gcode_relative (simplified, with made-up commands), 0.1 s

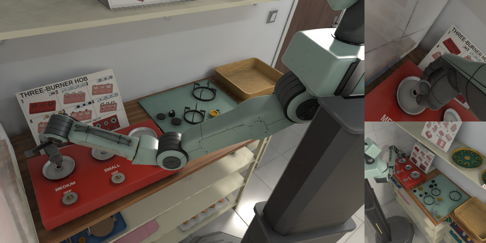R 326 723 144, 0 0 -100, 89 46 0, 38, tips 20 27 149, 31 83 150, 8 84 149, -13 51 67. Base. Camera -385 467 909, 72 -23 -65, -22 -97 9

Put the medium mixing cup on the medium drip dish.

G91 G1 X0.0 Y1.2 Z-11.2 A0.0 B0.0 C0.0 S22.8
